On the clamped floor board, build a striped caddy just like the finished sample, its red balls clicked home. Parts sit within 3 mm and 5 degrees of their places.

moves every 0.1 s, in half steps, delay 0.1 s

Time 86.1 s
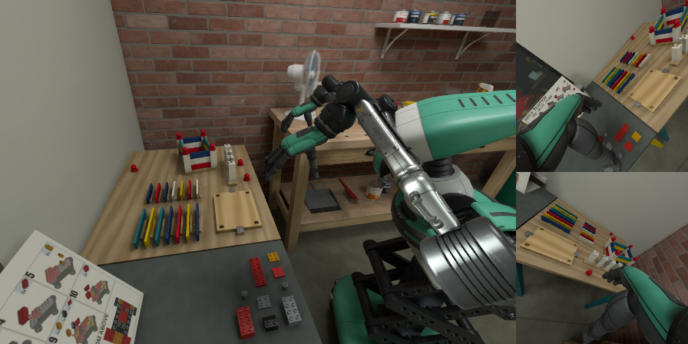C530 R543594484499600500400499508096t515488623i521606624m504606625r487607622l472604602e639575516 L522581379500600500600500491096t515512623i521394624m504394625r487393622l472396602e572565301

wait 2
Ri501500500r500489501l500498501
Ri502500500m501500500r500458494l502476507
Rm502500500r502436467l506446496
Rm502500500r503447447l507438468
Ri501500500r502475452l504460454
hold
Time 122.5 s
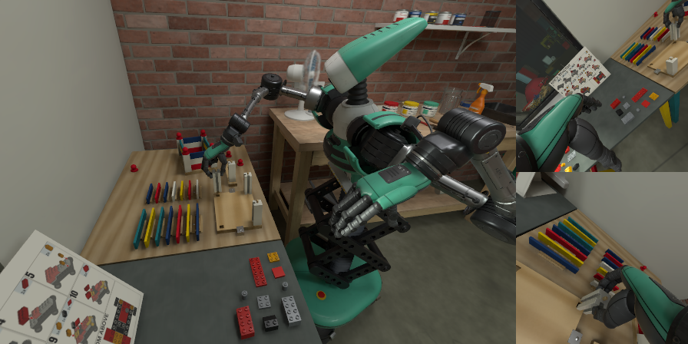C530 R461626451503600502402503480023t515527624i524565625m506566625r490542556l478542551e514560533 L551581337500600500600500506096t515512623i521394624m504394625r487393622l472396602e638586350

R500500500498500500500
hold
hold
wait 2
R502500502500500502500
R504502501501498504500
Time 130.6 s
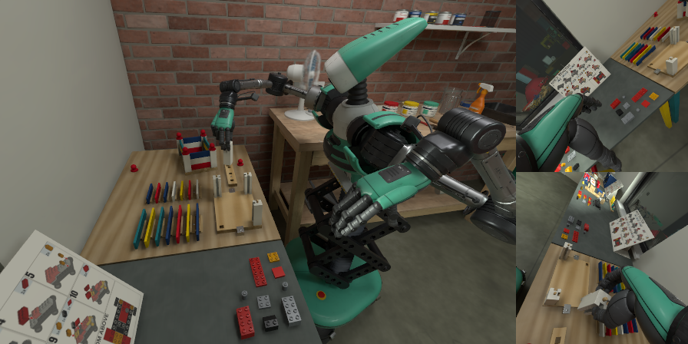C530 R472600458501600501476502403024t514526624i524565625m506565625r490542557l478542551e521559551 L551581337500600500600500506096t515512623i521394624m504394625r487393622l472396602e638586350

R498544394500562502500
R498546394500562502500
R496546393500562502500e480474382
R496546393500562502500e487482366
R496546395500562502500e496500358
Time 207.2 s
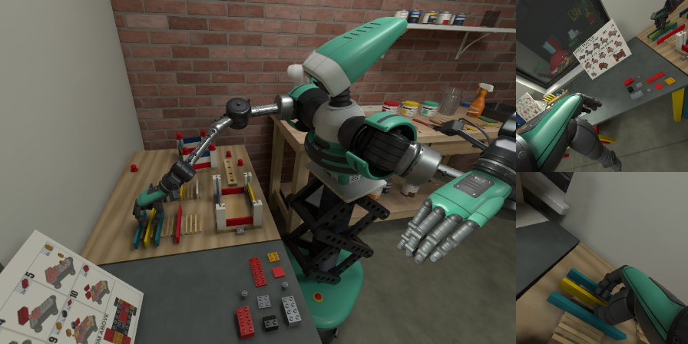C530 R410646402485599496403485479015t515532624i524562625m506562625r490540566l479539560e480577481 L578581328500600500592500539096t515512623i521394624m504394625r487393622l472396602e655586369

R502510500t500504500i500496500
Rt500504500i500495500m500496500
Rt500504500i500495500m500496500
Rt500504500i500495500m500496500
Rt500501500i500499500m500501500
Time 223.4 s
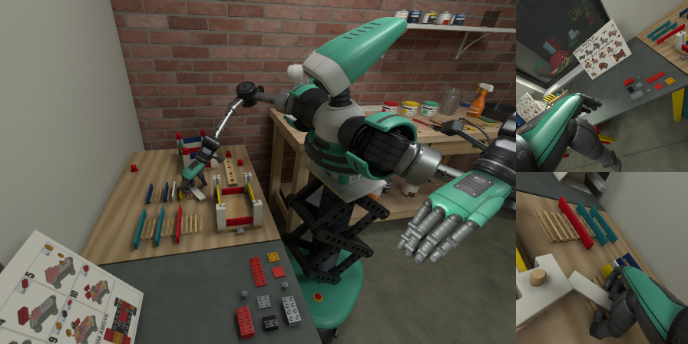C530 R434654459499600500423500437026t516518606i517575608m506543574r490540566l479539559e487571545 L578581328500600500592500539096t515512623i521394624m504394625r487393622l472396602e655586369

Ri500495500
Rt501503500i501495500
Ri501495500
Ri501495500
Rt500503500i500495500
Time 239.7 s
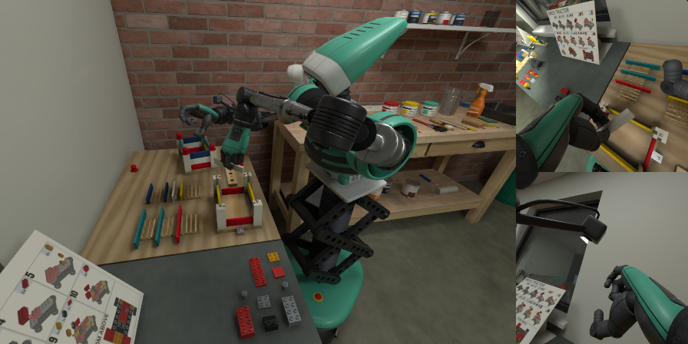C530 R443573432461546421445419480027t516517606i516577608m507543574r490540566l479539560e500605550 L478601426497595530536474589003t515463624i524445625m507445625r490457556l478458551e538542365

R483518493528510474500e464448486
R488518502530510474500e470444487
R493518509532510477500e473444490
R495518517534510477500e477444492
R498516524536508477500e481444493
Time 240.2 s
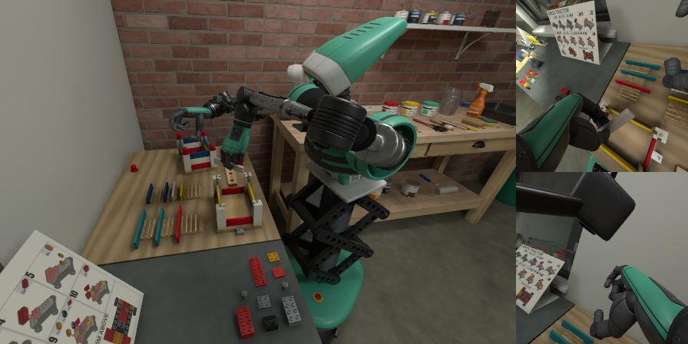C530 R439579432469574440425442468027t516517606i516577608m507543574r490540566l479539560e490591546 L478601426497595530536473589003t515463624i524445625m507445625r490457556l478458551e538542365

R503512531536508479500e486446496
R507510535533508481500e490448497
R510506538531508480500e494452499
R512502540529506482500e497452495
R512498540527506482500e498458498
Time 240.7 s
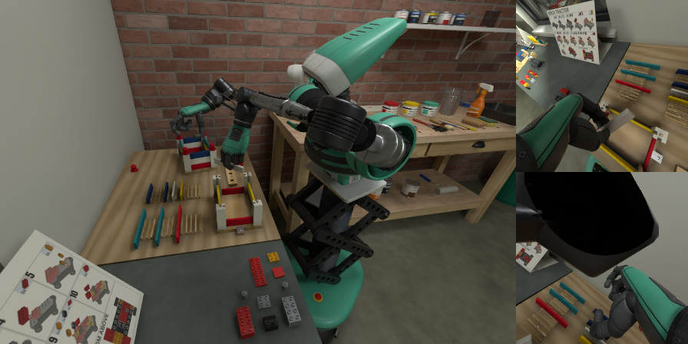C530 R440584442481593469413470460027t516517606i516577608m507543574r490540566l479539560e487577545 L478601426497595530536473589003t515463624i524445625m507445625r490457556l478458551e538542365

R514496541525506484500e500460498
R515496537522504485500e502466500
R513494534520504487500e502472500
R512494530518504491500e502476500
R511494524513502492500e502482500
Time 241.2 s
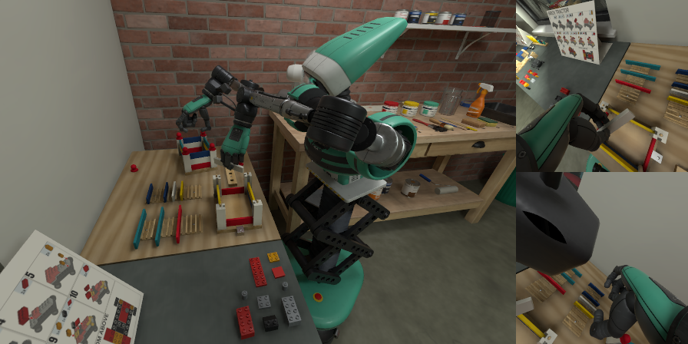C530 R444584453494599492409492460027t516517606i516577608m507543574r490540566l479539560e488568546 L478601426497595530536473589003t515463624i524445625m507445625r490457556l478458551e538542365

R509494518509502493500e502488500 Lt502486495i499507497m498508496
R506496513507502495500e502488500
R505498507
R502498502502500498500 Lm500507497
R500498500
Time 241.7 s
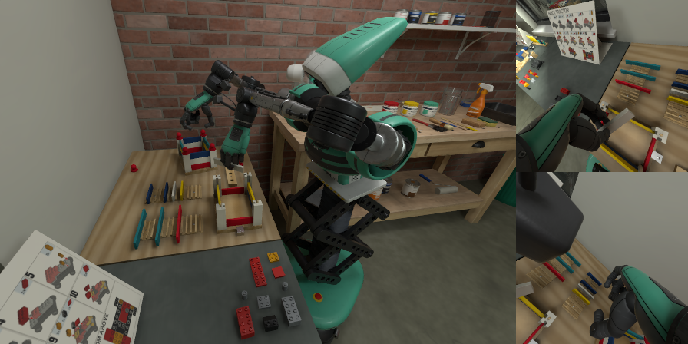C530 R447583458500600500408500462027t516517606i516577608m507543574r490540566l479539560e488564546 L478601426497595530536473589003t515463624i524445625m505446625r490457556l478458551e538542365

hold
hold
R498498524497498504500
R494500552495494507500
R490504581494490511500
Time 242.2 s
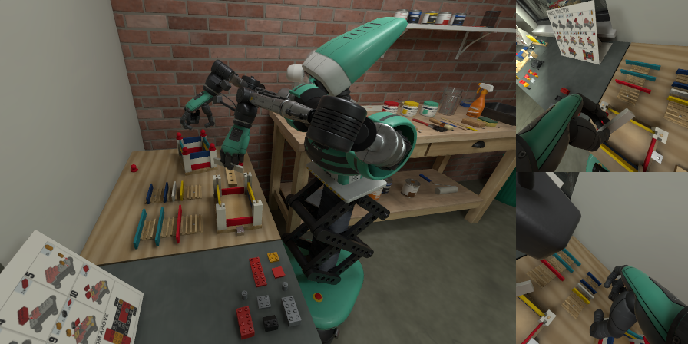C530 R446583460499600500408499461027t516517606i516577608m507543574r490540566l479539560e490564548 L478601426497595530536473589003t515463624i524445625m506445625r490457556l478458551e538542365

R486510603494486513500
R484512615492484513500
R484514619492484515500
R485516613494488513500
R487520599497492508500
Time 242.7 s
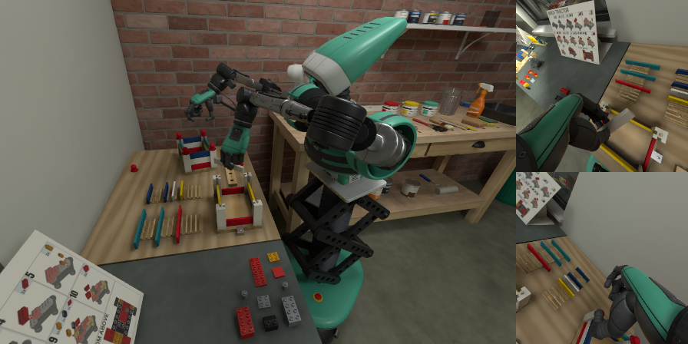C530 R442586487487599492415485450027t516517606i516577608m507543574r490540566l479539560e513570570 L478601426497595530536473589003t515463624i524445625m506445625r490457556l478458551e538542365

R489520575e553508522
R492516549e531508511
R494508525e515506506
hold
hold
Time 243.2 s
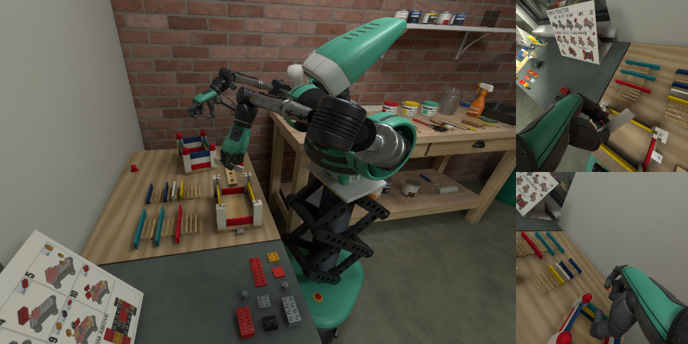C530 R439590504484598490417481447027t516517606i516577608m507543574r490540566l479539560e527572576 L478601426497595530536473589003t515463624i524445625m506445625r490457556l478458551e538542365

hold
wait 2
Rt501499501i500501502m500500501
Rt502495508i500507510m499501512
Rt503486515i502518516m498510532
Rt498477516i504524514m499539547
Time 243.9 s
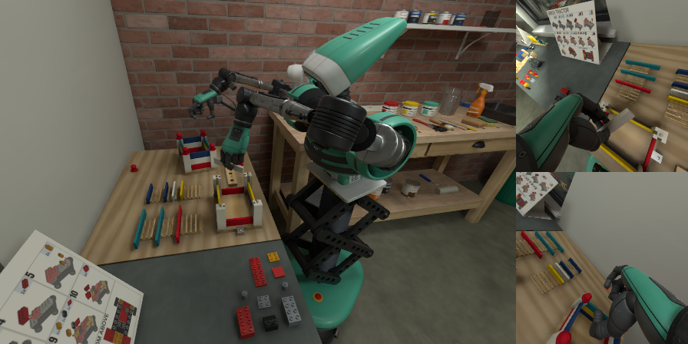C530 R439590504484598490417482447030t517516608i516579611m506543577r490540566l479539560e527572576 L478601426497595530536473589003t515463624i524445625m506445625r490457556l478458551e538542365

Rt498477509i506520506m500559538
Ri506509501m501546520
Rt499494499i504503499m501527502
Rt499497499m501512499
Rm501508500
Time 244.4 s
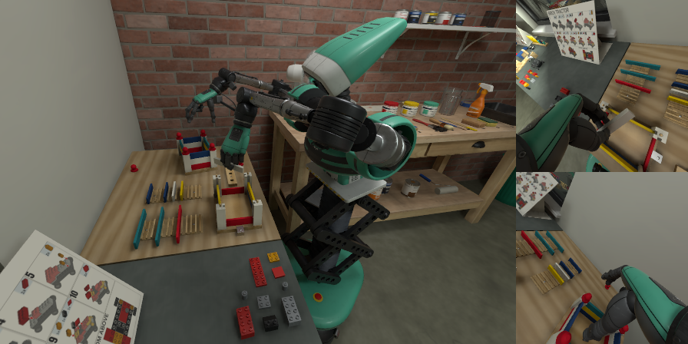C530 R439590504484598490417482447096t516490623i523603625m506599626r490540566l479539560e527572576 L478601426497595530536473589003t515463624i524445625m506445625r490457556l478458551e538542365

Rt500498500
hold
hold
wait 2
L500498498500512502500
L501500494497526504500
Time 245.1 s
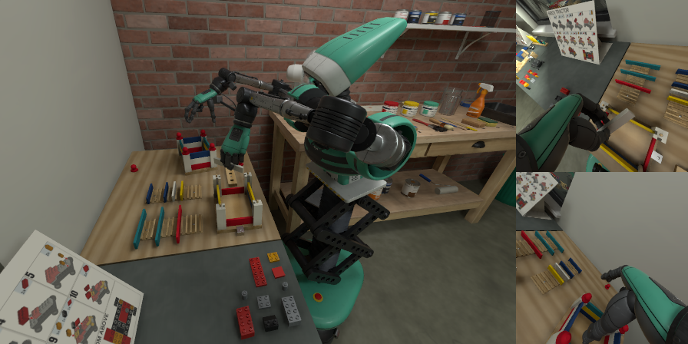C530 R439590504484598490417482447096t515488623i523603625m507607625r490540566l479539560e527572576 L478601426497595530536473589003t515463624i524445625m506445625r490457556l478458551e538542365

L503504490497538508500
L504510488498550510500
L504512486498556512500
L504512484496558514500e535518455
L504514486496560512500e537518457
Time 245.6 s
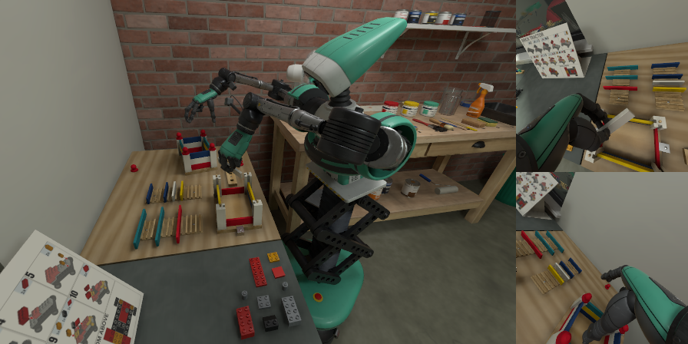C530 R439590504484598490417482447096t515488623i523603625m507607625r490540566l479539560e527572576 L479603424501596528569479569003t515463624i524445625m506445625r490457556l478458551e544545356

L504514488496560512500
L506514487496558512500
L506514487496558512500
L504514486496560512500
L504514486496560512500e535526471
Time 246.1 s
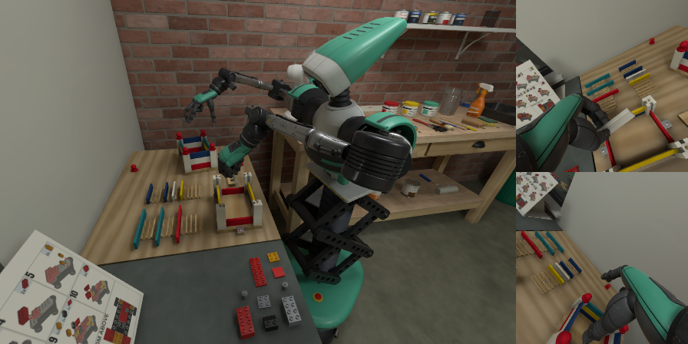C530 R439590504485598490417482447096t515488623i523603625m507607625r490540566l479539560e527572576 L480607420505597523597490521003t515463624i524445625m506445625r490457556l478458551e554552345

L506514487496560512500e534526473
L506514487496560512500e530530476
L504514486498560512500e525526482
L506512487498560512500m499508496e518528487
L506514487496560512500e512530490
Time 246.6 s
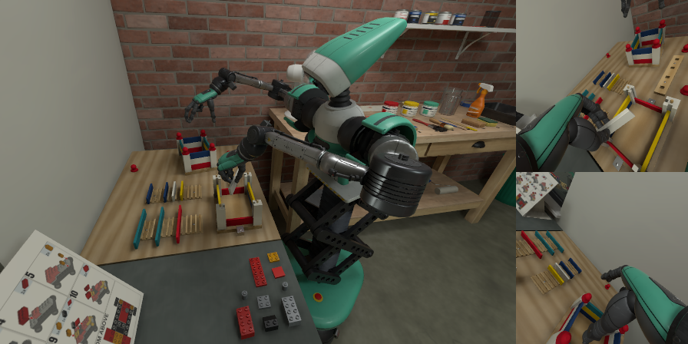C530 R439590504484598490417482447096t515488623i523603625m507607625r490540566l479539560e527572576 L482611416505599516592502460003t515463624i524445625m506445625r490457556l478458551e562561338

L506514487496560512500
L506514487496560512500
L506514487496560512500
L506514487496560512500
L506514489496560512500
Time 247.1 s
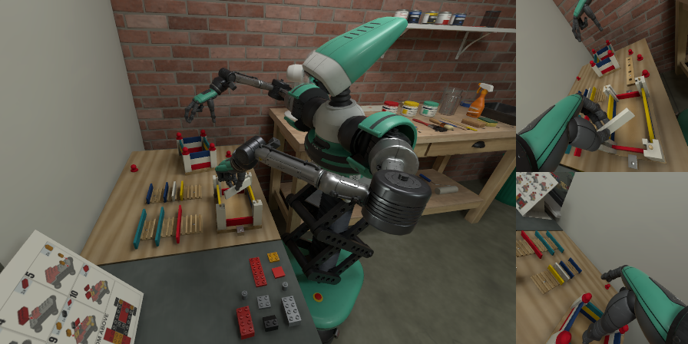C530 R439590504484598490417482447096t515488623i523603625m507607625r490540566l479539560e527571576 L483615413502599511560507421003t515463624i524445625m505446625r490457556l478458551e563568337

L505514491497558510500
L503514492497550510500
L503522492497532506500e487510506
L503528492500516502500e496506501
L503518496
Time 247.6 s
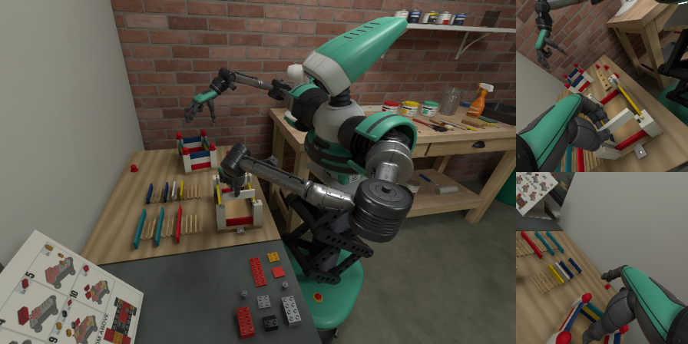C530 R439590504485598490417482447096t515488623i523603625m507607625r490540566l479539560e527572576 L484620410498600508516508402003t515463624i524445625m505446625r490457556l478458551e558575339

hold
L500500500
hold
hold
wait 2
L502502500498500502500
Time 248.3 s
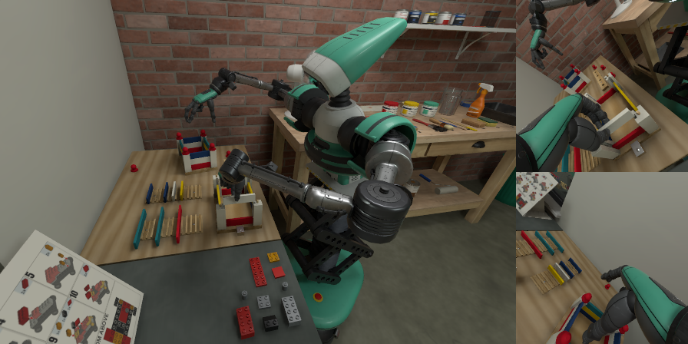C530 R439590504484598490417482447096t515488623i523603625m507607625r490540566l479539560e527572576 L484622410498600508515509402003t515463624i524445625m505446625r490457556l478458551e558575339

L502506500497498504500
L502508500
L502508500
L500508500
L500508500
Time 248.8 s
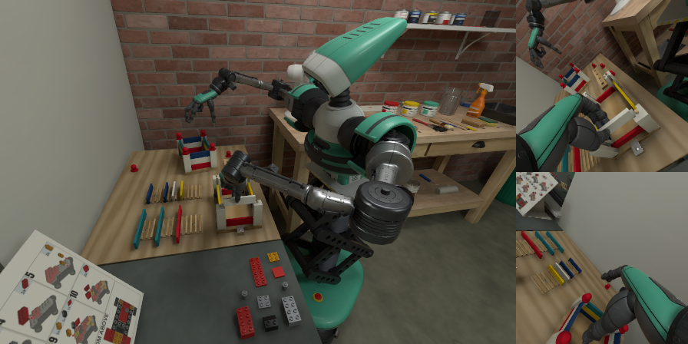C530 R439590504484598490417482447096t515488623i523603625m507607625r490540566l479539560e527572576 L485624410496600507516508402003t515463624i524445625m505446625r490457556l478458551e559576339

L500508500
L500508500
L500506500
hold
hold
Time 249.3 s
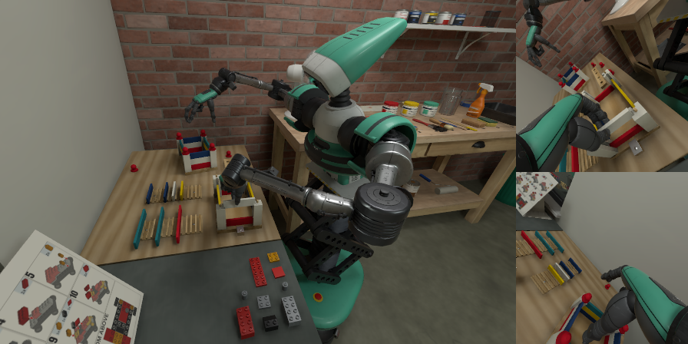C530 R439590504484598490417482447096t515488623i523603625m507607625r490540566l479539560e527572576 L484626410496600507516508402003t515463624i524445625m505446625r490457556l478458551e558577339

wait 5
L500524498502500500500
L500548498502500498500
L502552498
L500544500
L500534500
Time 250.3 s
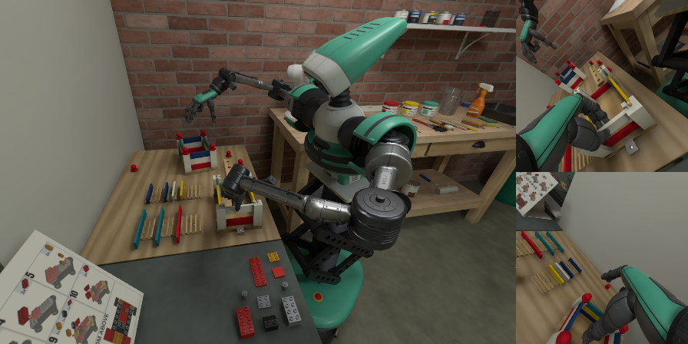C530 R439590504484598490417482447096t515488623i523603625m507607625r490540566l479539560e527572576 L485634409497600508516509402003t515463624i524445625m505446625r490457556l478458551e559580339

L502524500
L502512500
hold
hold
L500500500t500493498i499504499m500504499
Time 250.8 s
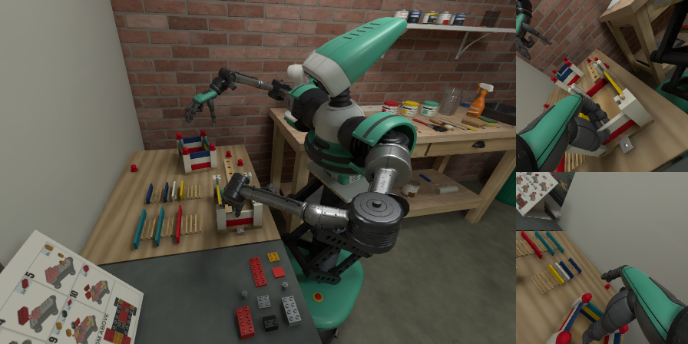C530 R439590504484598490417482447096t515488623i523603625m507607625r490540566l479539560e527572576 L485639409497600508516509402003t515463624i524445625m505446625r490457556l478458551e559583339

Lt501500500i500500501m500501500
Lt500501500i500499500m500499500
L500500500t500501500i500498500m500498500
Lt500502499i500498499m500497499
L500494500t500502500i500497500m500497500e498492500
L503472496t500503500i500497500m500497500e503482496
L510448489500494500500i500496500m500496500r500501502l500501501e518476489
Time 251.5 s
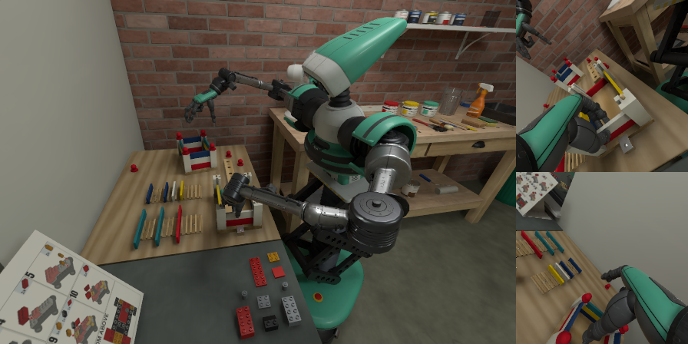C530 R439590504485598490417482447096t515488623i523603625m507607625r490540566l479539560e527572576 L485638409497600508516508402010t515467624i524441625m505442625r490457556l478458551e559581339

L532438460500476498500r500500504l501502505e561470471
R502500500 L555440431500460498500m501497500r500501505l500502503e603468459
L566442415500452498500r500501503l501502506e627470463
L568442411499450496500r500503504e633476476
L568438411499450496500r500502504l501501504
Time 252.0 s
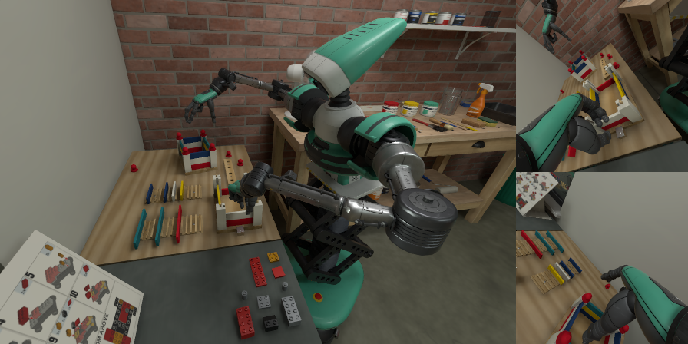C530 R439590504485598490417482447096t515488623i523603625m507607625r490540566l479539560e527572576 L497622394496600507545508411015t515468624i524438625m506438625r490458561l478461556e586573331

L568438413499450496500
L568440411499450496500r500500502
L570440412499450496500r500500502l500500501
L570440412499450496500
L568438411499450494500
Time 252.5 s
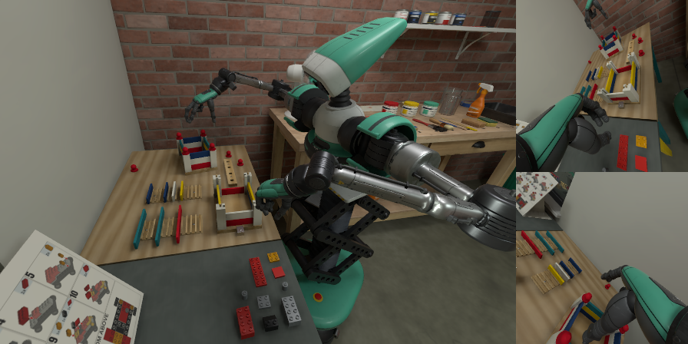C530 R439590504485598490417482447096t515488623i523603625m507607625r490540566l479539560e527572576 L513607372495600505578507438016t515469624i524438625m506438625r490460565l479461559e614572334

L568438411499448494500e575512536
L566438409499448496500e563514536
L568440409499450496500e550514532
L568438409499450496500e535512526
L568436411499450496500
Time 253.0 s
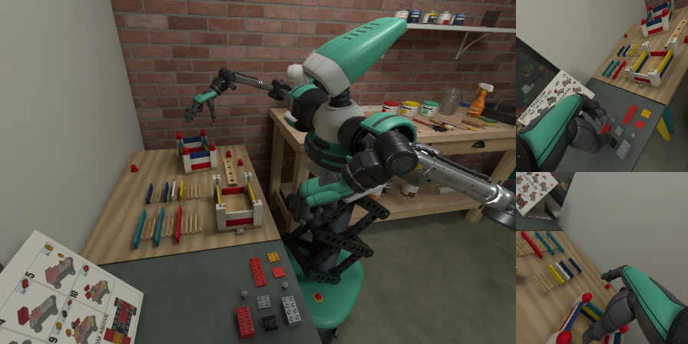C530 R439590504485598490417482447096t515488623i523603625m507607625r490540566l479539560e527572576 L532591348496600502598504481016t515469624i524438625m506438625r490460566l478461560e634575344

L566438411499450496500
L564440415499452496500
L558446422501456496500
L546458440501464496500
L531472458499476496500
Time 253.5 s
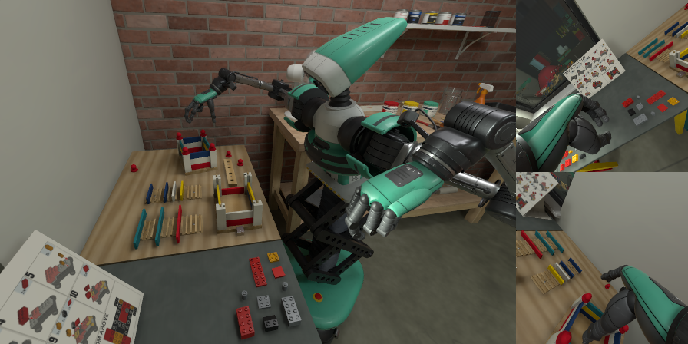C530 R439590504484598490417482447096t515488623i523603625m507607625r490540566l479539560e527572576 L549575325498600501597502526016t515469624i524438625m506438625r490460566l478461560e639576348

L515484478498488498500e495502495
hold
hold
hold
R493512483500504500500t500507501i500499500m500497500
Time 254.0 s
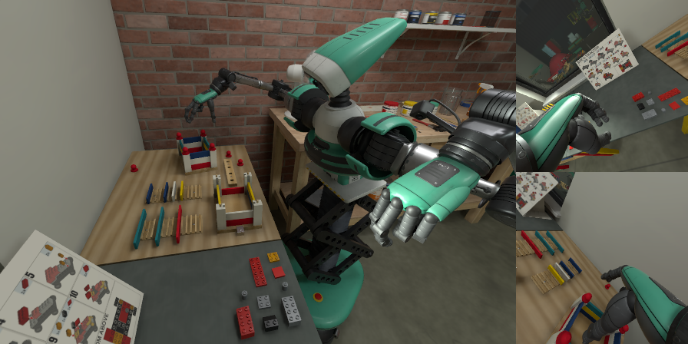C530 R439590504484598490417482447096t515488623i523603625m507607625r490540566l479539560e527572576 L553571319499600501593500537016t515469624i524438625m506438625r490460566l478461560e639575348

R483530463500508500500t500513501i500493500m500491500
R473552441500514500500t500516501i501491500m500488500
R466568428500518498500t500513500m500488500
R462576419500518498500t500513500i500492499m500488500
R460580417502520500500t500514500i500490500m500488500
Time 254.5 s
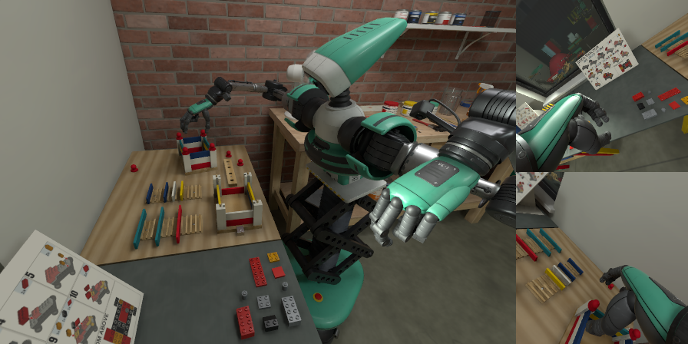C530 R432602491485599492411483457073t515505624i524593626m506594625r490540566l479539560e512572569 L553571319499600500593500537016t515469624i524438625m506438625r490460566l478461560e639575348

R460580415502520500500t500515500i500489500m500488500
R460580415500520500500t500512500i500489500m500488500
R462582417500520500500t500509500i500489500m500488500e423522423
R462584419502520500500t500508500i500488500m500488500e429524418
R464582428502514500500t500508500i500487500m500487500e443530421
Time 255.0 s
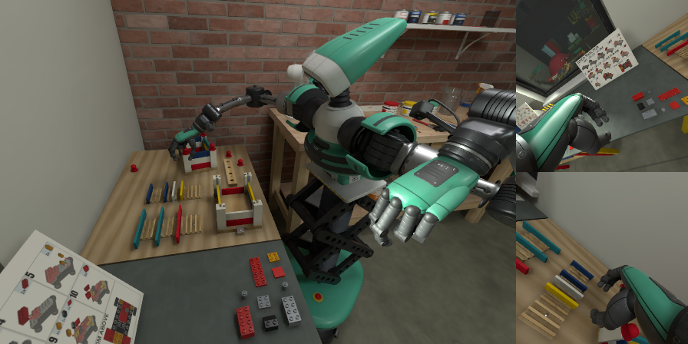C530 R423622470485599495405485472040t515522624i524578626m506577626r490540566l479539560e495577555 L553571319500600500593500537016t515469624i524438625m506438625r490460566l478461560e639575348

R471578437t500502500i500493500m500495500e460530433
R479560454t500504499i500496499m500497499r500500499l500500499
R484542469t500501500i500497500m500497500r500501500l500501500
R492520485t500503500i500496500m500496500
R499506496t500500501i500499500m500499500
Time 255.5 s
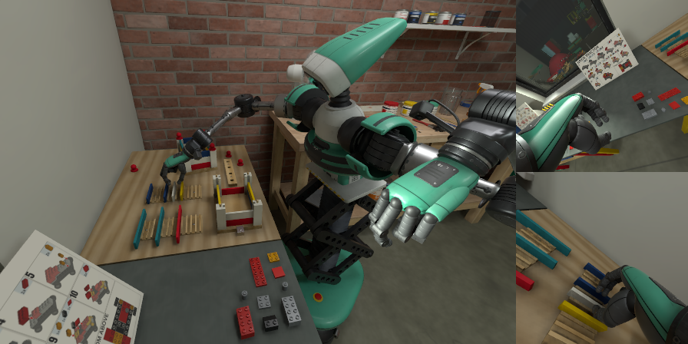C530 R415640455486599497404485478022t515529624i524566625m506566625r490540566l479539559e484584538 L553571319500600500593500537016t515469624i524438625m506438625r490460566l478461560e639575348

Rt500507499i499496499m500496499r500500499l500500499
Rt500501500i500499500m500499500r500499500l500499500
Rt500505498i500497499m500497499r500500499
Rt500498500i501500500m500500501r500500501
hold
Ri500501501
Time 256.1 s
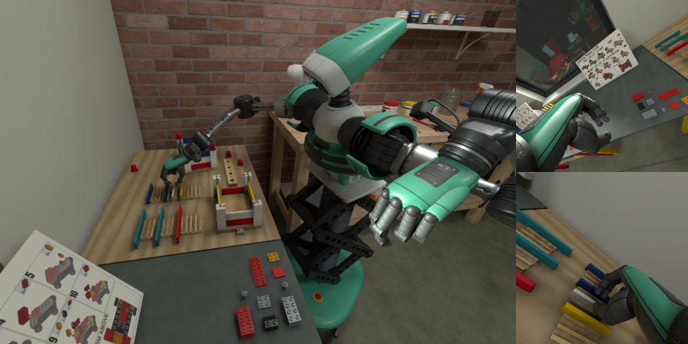C530 R415641454485599497404485478014t515532624i524561625m506562626r490540566l479539560e484584538 L553571319500600501593500537016t515469624i524438625m506438625r490460566l478461560e639575348

Rt500499501
hold
R500502500m500500499
R500512500
R500524500
R500526500
R500522500t500504500i500497500m500498501
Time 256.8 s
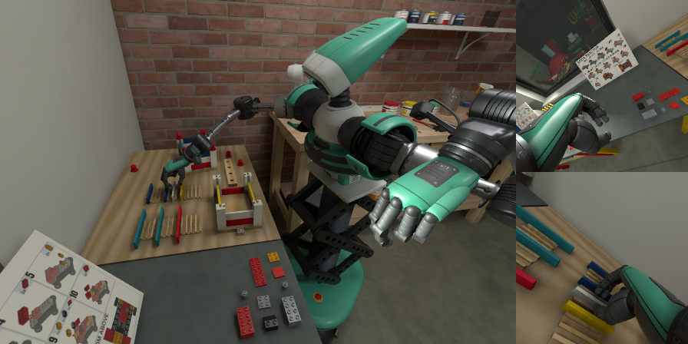C530 R415644454485599497404485478016t515531625i524562626m506562625r490540566l479539560e484585537 L553571319500600501593500537016t515469624i524438625m506438625r490460566l478461560e639575348

R500514500t500506500i500494500m500496501
R500508502m500495500
Rt500505500i500494500m500494500
Ri500495500m500494500
R500500500t500500499i500499500m500497500
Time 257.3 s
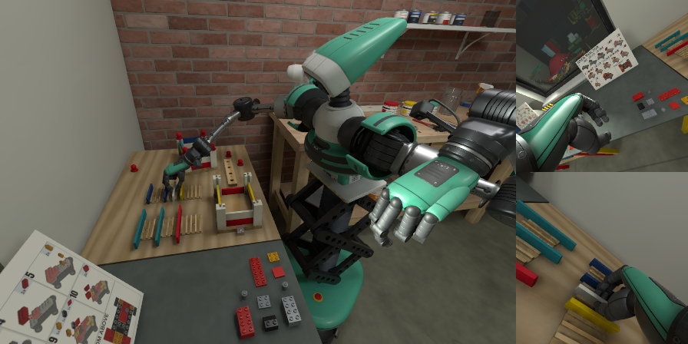C530 R415647454485599497404485478005t515536625i524557626m507557626r490540566l479539560e484587537 L553571319499600501593500537016t515469624i524438625m506438625r490460566l478461560e639575348

Rt500508497i499496498m500498498r500500499
Rt501516494i498494497m499496496r500500497l501500498
Rt502520493i498491497m499493496
Rr500500497l501501497
Rt502517494i498491496r500500497l501500497
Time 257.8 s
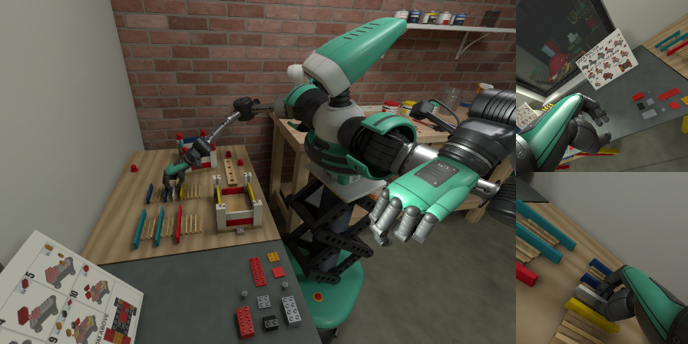C530 R415647454485599497404485478003t515538624i524556626m506556625r490540564l479539558e484587537 L553571319500600501593500537016t515469624i524438625m506438625r490460566l478461560e639575348

R500496500i498490496
R502474498r500500497l500500498
R507452497500498500500r500500497l500500498
R513446494500478500500
R519450493502456498500m500492496r499500497l500501498e512470530
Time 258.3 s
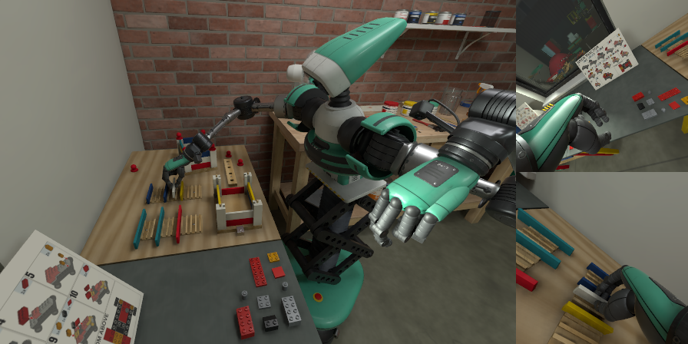C530 R416641454485599496404485476003t515538624i524555626m506556625r491540560l479539554e484585538 L553571319500600501593500537016t515469624i524438625m506438625r490460566l478461560e639575348

R524454491505444497500
R528456488505440497500
R530454486502438498500m499492496r500501499l500501499
R530454486502438498500
R532456489503440496500
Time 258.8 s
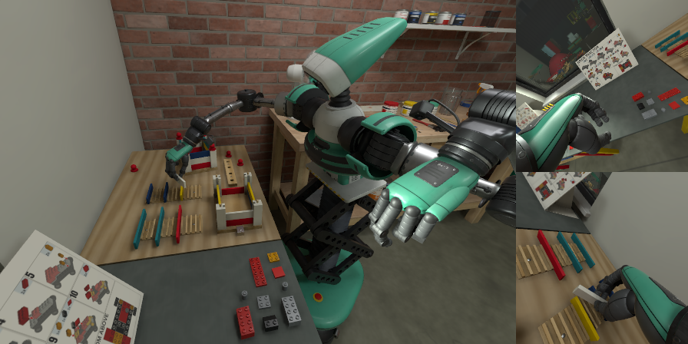C530 R423628451489599494430488430002t515538624i524555626m507556625r490540557l478540552e487579545 L553571319500600501593500537016t515469624i524438625m506438625r490460566l478461560e639575348

R532460489503440496500r500501499l500501499
R534464491503438496500
R542466492503440496500
R561462497503448496500t503517494r500502499
R585458503503456496500e511486518
